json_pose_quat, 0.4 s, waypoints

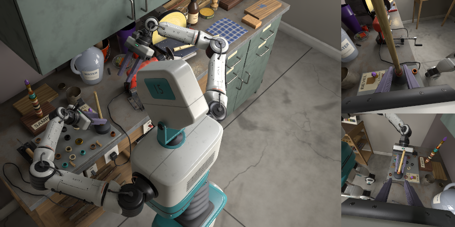R 488 -194 257, 6 66 -75, 100 -8 0, 44. L 511 -37 87, -7 -71 -70, -100 9 0, 38. Base. Camera -377 598 1436, 38 -50 -78, -78 -63 2
{"right": {"position": [0.488, -0.194, 0.257], "rotation": [0.241, -0.686, -0.634, -0.263], "gripper": 0.044}, "left": {"position": [0.511, -0.037, 0.087], "rotation": [0.285, 0.620, -0.683, 0.260], "gripper": 0.038}, "base": [0.000, 0.000, 0.000]}

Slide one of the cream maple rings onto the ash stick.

{"left": {"position": [0.521, 0.008, 0.092]}}
